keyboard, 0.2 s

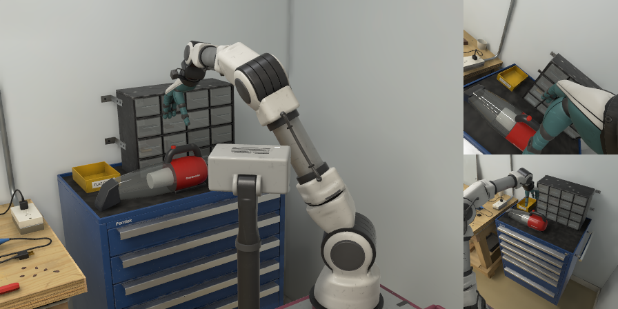R -179 407 1627, 0 100 0, -62 0 78, 96, tips 16 -13 123, 21 106 124, 4 106 125, -12 107 122. Camera 1623, -1 31 95, 100 2 0

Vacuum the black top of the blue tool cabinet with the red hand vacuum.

> d18 r14 s29
